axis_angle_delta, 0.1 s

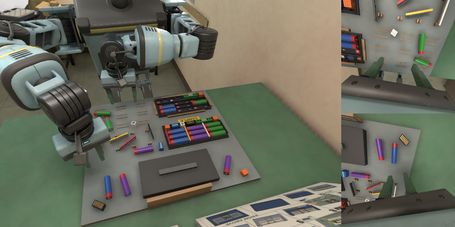R 655 -181 96, 0 0 -100, 30 -95 0, 28. L 413 -67 85, 0 1 -100, -16 -99 0, 75. Base. Camera 970 -78 546, -66 24 -71, 32 95 3

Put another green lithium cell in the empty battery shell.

right position: 0.0 0.1 0.1; rotation: 0.11 -0.97 -0.20 0.1
left position: 0.2 -2.3 -1.2; rotation: -0.35 -0.71 0.61 0.7
base: 0.0 0.0 0.0
